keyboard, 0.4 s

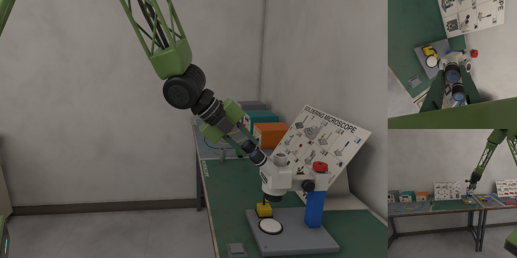R 149 249 629, 71 70 4, 70 -71 4, 31. Base. Camera 498, 0 29 96, 100 2 0

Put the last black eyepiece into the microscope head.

> d5 f5 x13
